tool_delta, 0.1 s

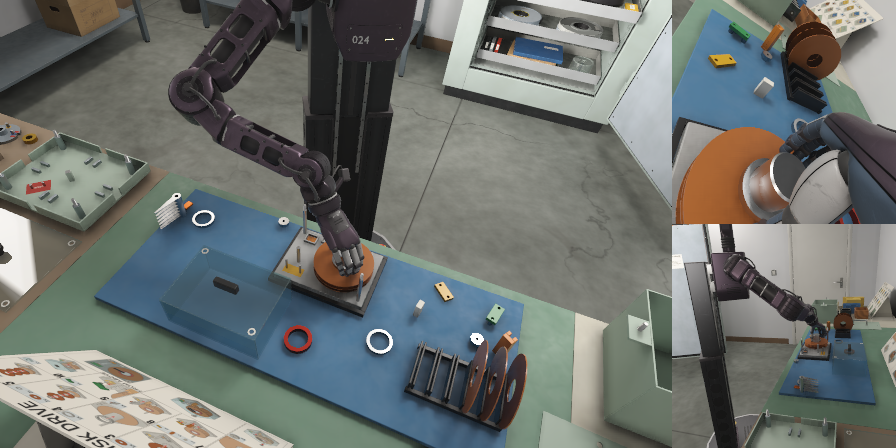R 54 715 552, 2 100 -1, 61 -3 -79, 64, tips 13 0 104, 18 77 105, 3 77 105, -11 76 103, -23 76 91. Base. Camera 799, 4 74 67, 100 -5 0

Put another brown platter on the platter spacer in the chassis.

R501501458500500500497t500502500i500500500m500500500r500499500l501500500 B500500500
